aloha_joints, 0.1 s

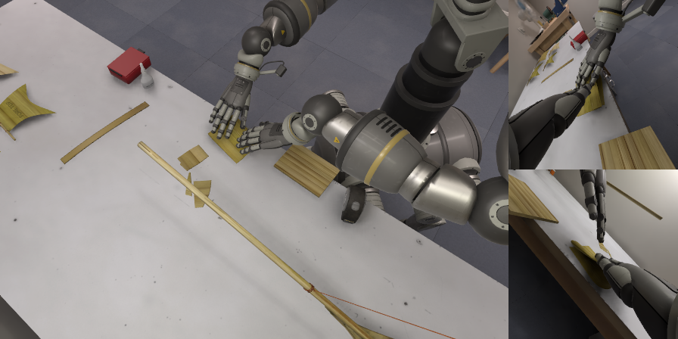R joints 27 17 -41 83 -133 41 149, 534 14 735, 12 17 -98, 54 81 21, 24, tips 46 88 63, 22 120 82, 4 129 85, -15 123 80, -33 103 71. L joints 32 50 -57 114 32 -57 29, 458 150 789, -9 5 -99, -86 50 11, 25, tips 46 -87 63, 22 -121 81, 4 -128 86, -15 -122 82, -34 -103 72. Torso joints 257. Camera 578 566 1466, -8 -48 -87, -99 14 1
[0.562, 0.871, -0.990, 1.996, 0.551, -0.987, 0.501, 0.31, 0.046, -0.087, 0.063, 0.022, -0.121, 0.081, 0.004, -0.128, 0.086, -0.015, -0.122, 0.082, -0.034, -0.103, 0.072, 0.472, 0.296, -0.718, 1.455, -2.327, 0.724, 2.602, 0.30, 0.046, 0.088, 0.063, 0.022, 0.120, 0.082, 0.004, 0.129, 0.085, -0.015, 0.123, 0.080, -0.033, 0.103, 0.071, 0.257]

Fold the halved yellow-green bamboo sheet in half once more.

[0.545, 0.846, -0.999, 1.939, 0.526, -0.944, 0.489, 0.31, 0.047, -0.087, 0.063, 0.022, -0.121, 0.081, 0.004, -0.128, 0.086, -0.015, -0.122, 0.082, -0.034, -0.103, 0.072, 0.485, 0.283, -0.724, 1.409, -2.365, 0.765, 2.629, 0.11, 0.041, 0.088, 0.064, 0.017, 0.111, 0.090, 0.004, 0.117, 0.097, -0.012, 0.115, 0.088, -0.033, 0.103, 0.071, 0.256]
